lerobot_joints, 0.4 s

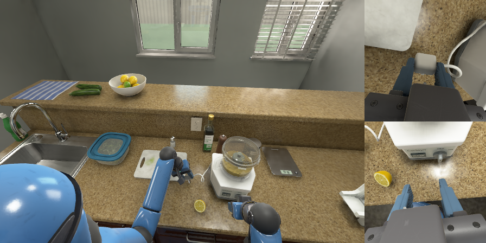R joints -24 -1 130 0 -99 0, 459 -49 1062, 46 20 -87, 40 -91 0, 50. L joints 9 10 103 21 -100 26, 542 210 985, 26 -32 -91, 43 -81 41, 39. Torso joints 783. Base. Head 25 38. Camera 109 37 1722, 71 33 -62, 42 -91 0
{"right_j1.pos": -23.8, "right_j2.pos": -0.9, "right_j3.pos": 130.0, "right_j4.pos": -0.1, "right_j5.pos": -99.0, "right_j6.pos": -0.1, "right_grip.pos": 53, "left_j1.pos": 9.2, "left_j2.pos": 10.4, "left_j3.pos": 102.8, "left_j4.pos": 21.3, "left_j5.pos": -99.7, "left_j6.pos": 25.9, "left_grip.pos": 42, "t1.pos": 783.4, "forward.pos": 0.0, "left.pos": 0.0, "turn_left.pos": 0.0, "pan.pos": 25.0, "tilt.pos": 38.0}

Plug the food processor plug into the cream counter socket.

{"right_j1.pos": -23.8, "right_j2.pos": -0.9, "right_j3.pos": 130.0, "right_j4.pos": -0.1, "right_j5.pos": -99.0, "right_j6.pos": -0.1, "right_grip.pos": 53, "left_j1.pos": 1.9, "left_j2.pos": 0.7, "left_j3.pos": 115.2, "left_j4.pos": 3.5, "left_j5.pos": -91.7, "left_j6.pos": 34.5, "left_grip.pos": 38, "t1.pos": 783.4, "forward.pos": 0.0, "left.pos": -0.1, "turn_left.pos": 0.0, "pan.pos": 24.9, "tilt.pos": 38.0}
